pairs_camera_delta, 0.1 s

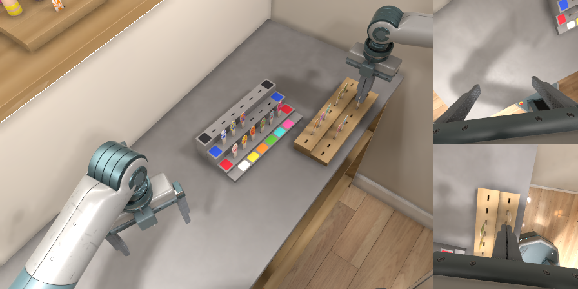R 429 -141 1122, 8 57 82, 77 48 -41, 1. L -127 183 786, 8 56 82, 88 -43 21, 128. Base. Camera 952, -8 -56 -82

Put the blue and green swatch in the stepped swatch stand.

R: position x=+0 y=-1 z=-2 grip=-1 | L: position x=+0 y=+0 z=+0 rotation rx=+0.0 ry=+0.1 rz=+0.0 | base forward=+0 left=+0 turn_left=+0.0
